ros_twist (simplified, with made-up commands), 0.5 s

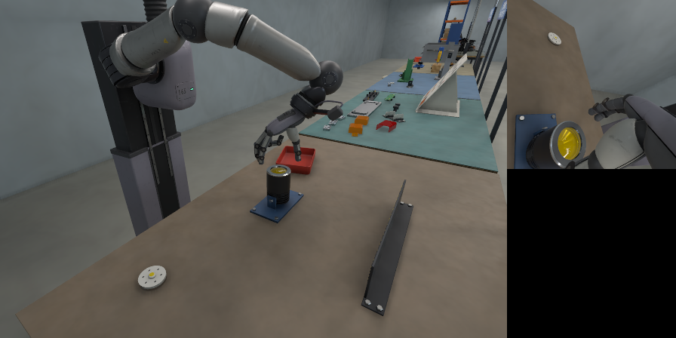R 508 -131 132, -1 0 -100, -83 -55 1, 76, tips 13 -5 104, 20 83 105, 5 84 105, -9 33 56. Base. Camera 734 -656 396, -44 77 -46, 88 48 -2

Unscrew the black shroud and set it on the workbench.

twist: {linear: {x: 0.002, y: 0.000, z: -0.057}, angular: {x: 0.01, y: -0.01, z: 0.00}}
gripper: {position: 0.075}
thumb: {thumb_x: 0.000, thumb_y: -0.004, thumb_z: -0.001}
index: {index_x: 0.002, index_y: 0.000, index_z: 0.000}
middle: {middle_x: 0.000, middle_y: 0.000, middle_z: 0.000}
ring: {ring_x: 0.000, ring_y: 0.000, ring_z: 0.000}
cmd_vel: {linear: {x: 0.000, y: 0.000}, angular: {z: 0.000}}
